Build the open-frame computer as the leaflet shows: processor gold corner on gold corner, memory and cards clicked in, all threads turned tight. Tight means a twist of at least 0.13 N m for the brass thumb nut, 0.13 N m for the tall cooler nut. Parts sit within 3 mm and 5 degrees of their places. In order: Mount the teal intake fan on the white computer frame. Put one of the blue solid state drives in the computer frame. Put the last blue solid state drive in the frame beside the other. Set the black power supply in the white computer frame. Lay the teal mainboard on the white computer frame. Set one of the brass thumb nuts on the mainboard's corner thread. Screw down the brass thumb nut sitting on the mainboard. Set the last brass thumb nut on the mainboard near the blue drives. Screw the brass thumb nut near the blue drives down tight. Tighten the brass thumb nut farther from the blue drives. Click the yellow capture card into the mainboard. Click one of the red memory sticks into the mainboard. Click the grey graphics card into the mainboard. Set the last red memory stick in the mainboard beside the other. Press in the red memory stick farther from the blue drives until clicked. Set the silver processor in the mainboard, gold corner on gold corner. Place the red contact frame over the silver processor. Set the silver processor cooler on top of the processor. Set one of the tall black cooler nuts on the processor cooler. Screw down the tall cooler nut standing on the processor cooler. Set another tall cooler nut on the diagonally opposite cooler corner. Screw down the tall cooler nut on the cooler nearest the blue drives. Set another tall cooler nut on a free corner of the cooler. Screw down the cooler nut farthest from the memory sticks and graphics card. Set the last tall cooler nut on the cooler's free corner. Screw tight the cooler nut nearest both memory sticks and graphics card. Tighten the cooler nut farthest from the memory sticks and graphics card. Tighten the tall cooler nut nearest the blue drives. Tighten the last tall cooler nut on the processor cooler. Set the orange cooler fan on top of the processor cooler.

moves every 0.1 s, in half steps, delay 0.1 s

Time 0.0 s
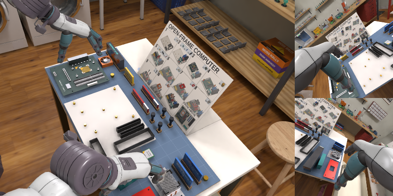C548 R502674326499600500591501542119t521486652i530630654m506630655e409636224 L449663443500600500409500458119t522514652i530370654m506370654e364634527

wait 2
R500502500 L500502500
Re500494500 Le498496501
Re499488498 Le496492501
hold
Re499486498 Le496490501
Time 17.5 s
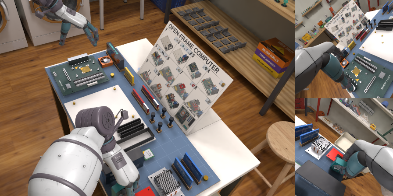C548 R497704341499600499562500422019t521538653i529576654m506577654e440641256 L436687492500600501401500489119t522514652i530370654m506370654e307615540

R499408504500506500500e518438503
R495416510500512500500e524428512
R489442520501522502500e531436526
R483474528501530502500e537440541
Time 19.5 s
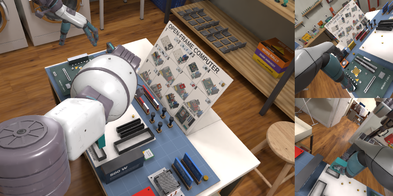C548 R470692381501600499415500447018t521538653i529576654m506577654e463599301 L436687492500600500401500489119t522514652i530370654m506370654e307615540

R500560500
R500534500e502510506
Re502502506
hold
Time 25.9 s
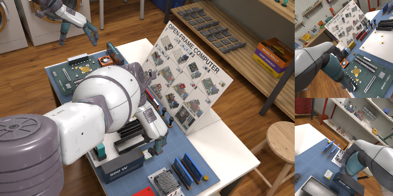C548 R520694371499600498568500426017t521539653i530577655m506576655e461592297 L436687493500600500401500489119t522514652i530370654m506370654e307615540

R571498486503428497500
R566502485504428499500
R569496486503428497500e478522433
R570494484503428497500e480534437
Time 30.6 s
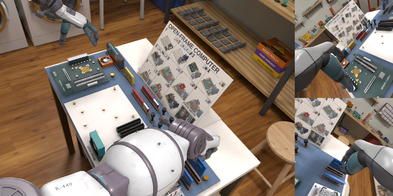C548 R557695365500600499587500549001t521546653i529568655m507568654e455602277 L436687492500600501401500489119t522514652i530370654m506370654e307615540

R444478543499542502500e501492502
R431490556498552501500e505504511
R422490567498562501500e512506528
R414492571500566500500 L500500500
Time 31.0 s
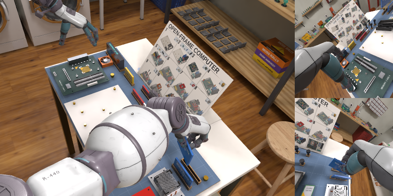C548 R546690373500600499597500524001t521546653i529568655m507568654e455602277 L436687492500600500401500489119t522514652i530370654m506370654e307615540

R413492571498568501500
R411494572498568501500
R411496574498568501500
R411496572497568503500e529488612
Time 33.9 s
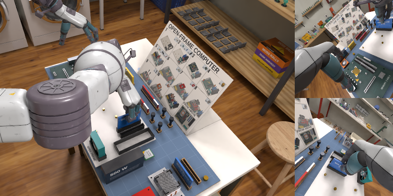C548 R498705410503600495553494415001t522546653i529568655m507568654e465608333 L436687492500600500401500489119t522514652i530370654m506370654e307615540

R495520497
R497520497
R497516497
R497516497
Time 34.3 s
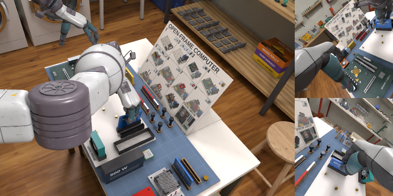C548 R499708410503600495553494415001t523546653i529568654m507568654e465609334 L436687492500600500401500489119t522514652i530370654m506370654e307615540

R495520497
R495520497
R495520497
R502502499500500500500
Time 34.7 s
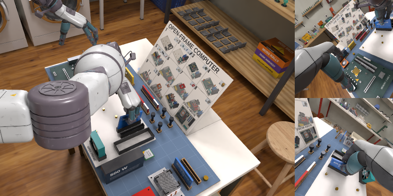C548 R499708411503600495553494415001t523546653i529567654m507568654e465610334 L435687492500600500401500489119t522514652i530370654m506370654e307615540

hold
R500502500
hold
hold
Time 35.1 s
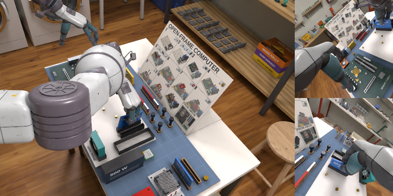C548 R499708410503600495553494415001t522546653i529567654m507568654e465609334 L436687492500600500401500489119t522514652i530370654m506370654e307615540

hold
R500502500
R500504500
R500508500
R500510500
R500514500
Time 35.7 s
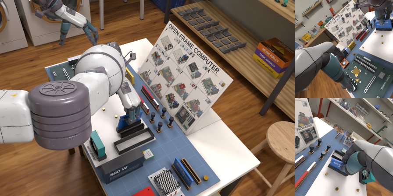C548 R499708411503600495553494415001t522546653i529567654m507568654e465610334 L436687492500600501401500489119t522514652i530370654m506370654e307615540

R500516500
R499516498
R499516498
hold
hold
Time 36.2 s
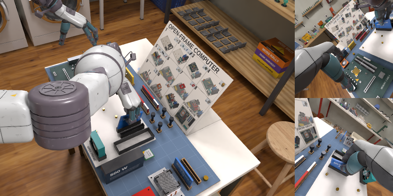C548 R499709411504600495553494415001t522546653i529567654m507568654e465610334 L435687492500600500401500489119t522514652i530370654m506370654e307615540

R498506499
R498496499
R499484498
R498474499t502522491i500485494m500492496
R500468500
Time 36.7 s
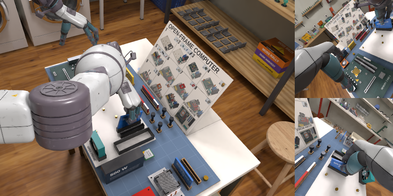C548 R499707410503600495553494415001t522546653i529567654m507568654e465609334 L436687493500600500401500489119t522514652i530370654m506370654e307615540

R500474500
R501484502
hold
hold
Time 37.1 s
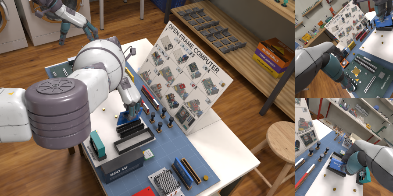C548 R499702411503600495553494415001t522546652i529568654m506568654e465606333 L436687492500600500401500489119t522514652i530370654m506370654e307615540

hold
hold
R497502497503500495500
R494502495505500490500
R490504495509500481500
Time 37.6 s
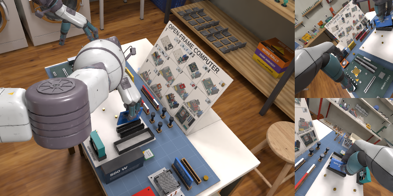C548 R498703410506600497552494415001t522546652i529568654m506568654e465606331 L436687493500600500401500489119t522514652i530370654m506370654e307615540

R488504493512500476500
R488506493512500478500
R492504494508500485500
R495502497504500493500
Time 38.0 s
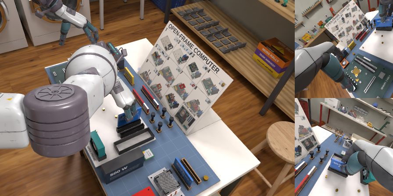C548 R497703409521598505552493415001t522546652i529568654m506568654e465607327 L436687492500600500401500489119t522514652i530370654m506370654e307615540

hold
hold
hold
hold
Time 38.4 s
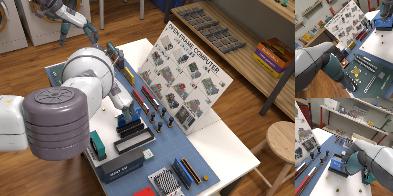C548 R497703409523597506551493415001t522546652i529568654m506568654e465607327 L436687493500600500401500489119t522514652i530370654m506370654e307615540

R501502502497500505500
R503502503495500510500t503522492
R505506503495500510500
R502508501
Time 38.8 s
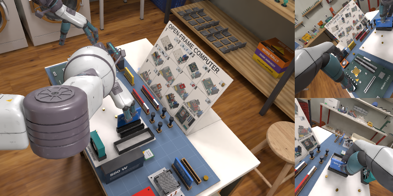C548 R497704410518598503552493415001t522546653i529567654m506568654e465607328 L436687492500600501401500489119t522514652i530370654m506370654e307615540

R502510499
R504508501
R504508501
R502506501501500496500
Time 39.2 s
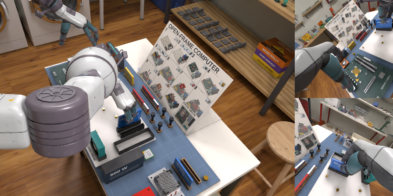C548 R498706410517598503552493415001t522546653i529567654m506568654e465608329 L436687492500600501401500489119t522514652i530370654m506370654e307615540

R498506501504500493500
R495508497505500490500
R494510495504500493500
R498510499503500495500
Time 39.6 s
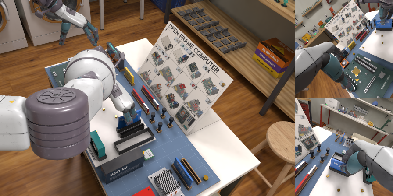C548 R497708409523597505552493415001t522546653i529567654m506568654e465609328 L436687492500600500401500489119t522514652i530370654m506370654e307615540

R498512501
R500512500
R500512500
R500512500
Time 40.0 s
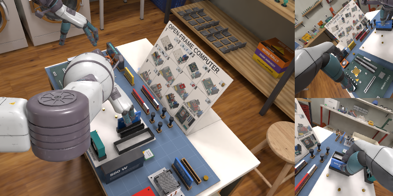C548 R497710409523597506551493415001t522546653i529567654m506568654e465610328 L436687493500600500401500489119t522514652i530370654m506370654e307615540

R500512500
R500510500
R500508500
hold
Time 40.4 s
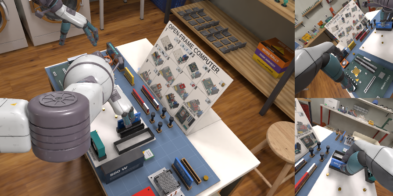C548 R497712409524597506551493415001t522546653i529567654m506568654e465611328 L436687492500600501401500489119t522514652i530370654m506370654e307615540

hold
hold
R500500500
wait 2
L500500500
R500500500
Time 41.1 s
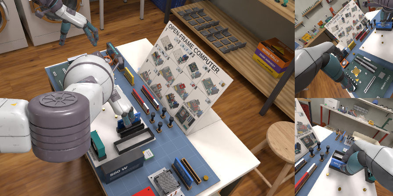C548 R497712409524597506551493415001t522546653i529567654m506568654e465611328 L436687492500600500401500489119t522514652i530370654m506370654e307615540

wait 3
Rt502516495i500489496m500495498
Rt501505499i500497499m500498499
Rt500499500i500501500m500501500
hold
Rt500499500i500501500m500501500
hold
Rt500497500i500503500m500503500
Rt500493500i500509500m500508500
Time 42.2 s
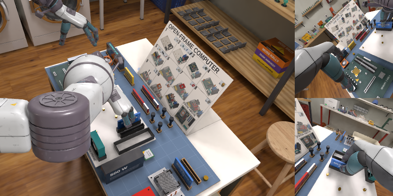C548 R497712409524597506551493415007t522543653i529570655m506570655e465611328 L436687492500600500401500489119t522514652i530370654m506370654e307615540

Rt499493500
Rt499497500i500505500
hold
hold
hold
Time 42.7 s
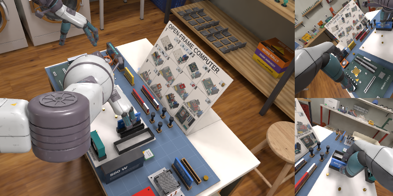C548 R497712409524597506551493415019t521538653i530578655m506578655e465611328 L436687492500600500401500489119t522514652i530370654m506370654e307615540

Ri501500500
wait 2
R500490500t500499500i500501500m500502500
R502476499
R507452494500496500500
R514440483498488501500
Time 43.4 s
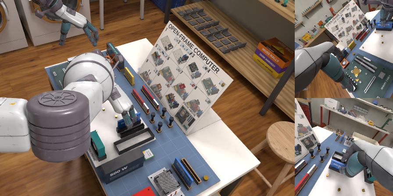C548 R497708409524597506552493415021t521537653i530579655m506579655e465610328 L436687492500600500401500489119t522514652i530370654m506370654e307615540

R530446466496472501500
R547464449493458504500
R564480433492446507500
R574486424492438507500e478462383
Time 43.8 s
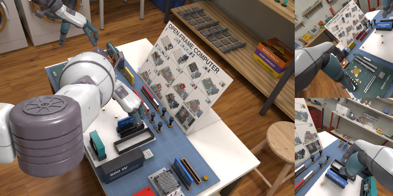C548 R505698401520598507570491429022t521537653i530579655m506579655e465602316 L436687493500600500401500489119t522514652i530370654m506370654e307615540

R576490419491434505500
R577488421491432505500
R575490422492432507500
R577488421493432504500e457514381
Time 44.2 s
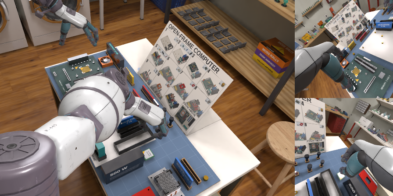C548 R523696384510599506597492477022t521537653i530579655m506580655e458595286 L436687492500600500401500489119t522514652i530370654m506370654e307615540

R577490421493434504500e459522395
R576492424493436506500e465506423
R566496433493442506500e475500449
R560486443495450504500e483488472
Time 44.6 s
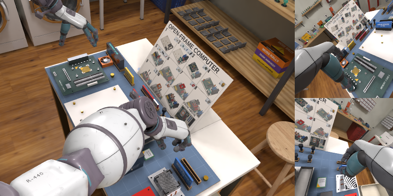C548 R538694368503600502597497523022t521537653i530579655m506580655e452596270 L436687492500600501401500489119t522514652i530370654m506370654e307615540

R552494449495456504500e491500484
R547500455496462501500e493518483
R535520465498472501500e499534490
R521544479500484500500e504532501
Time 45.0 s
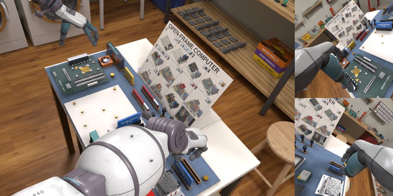C548 R547695359501600499587500549022t521537653i530579655m506580655e451599268 L436687492500600500401500489119t522514652i530370654m506370654e307615540

R510556493500494500500
R501550498500498500500
R500532500
R500512500
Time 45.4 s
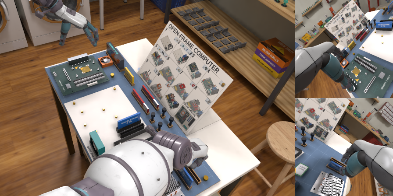C548 R548705358500600499585500552022t521537653i530579655m506580655e452604269 L436687493500600500401500489119t522514652i530370654m506370654e307615540

hold
hold
hold
hold
R500512500
